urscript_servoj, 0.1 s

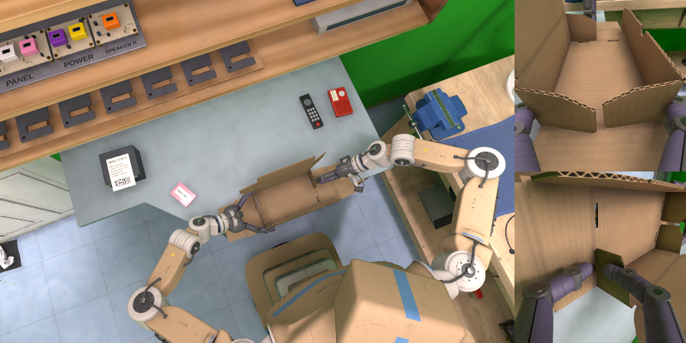R joints 88 50 -103 106 -36 16 63, 399 -136 914, 6 70 -71, 5 71 71, 10, tips 0 -17 146, 0 10 144. L joints 66 48 -94 96 -19 31 140, 381 82 903, -1 -93 -37, -100 1 0, 126, tips 0 74 145, 0 -73 145. Torso joints 493. Base. Camera 239 174 2087, 23 -10 -97, -37 -93 1
servoj([1.5395, 0.8703, -1.8011, 1.8417, -0.6281, 0.2802, 1.1010]) # right
rq_move(234) # right
set_thumb([0.000, -0.017, 0.146]) # right
set_index([0.000, 0.010, 0.144]) # right
servoj([1.1579, 0.8341, -1.6425, 1.6697, -0.3380, 0.5381, 2.4483]) # left
rq_move(0) # left
set_thumb([0.000, 0.074, 0.145]) # left
set_index([0.000, -0.073, 0.145]) # left
set_torso([0.493])
set_base([0.000, 0.000, 0.0000])

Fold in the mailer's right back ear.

servoj([1.5224, 0.8474, -1.7875, 1.8727, -0.6148, 0.2162, 1.1514]) # right
rq_move(219) # right
set_index([0.000, 0.018, 0.147]) # right
servoj([1.1498, 0.8318, -1.6438, 1.6678, -0.3311, 0.5275, 2.4446]) # left
rq_move(23) # left
set_thumb([0.000, 0.045, 0.152]) # left
set_index([0.000, -0.024, 0.151]) # left
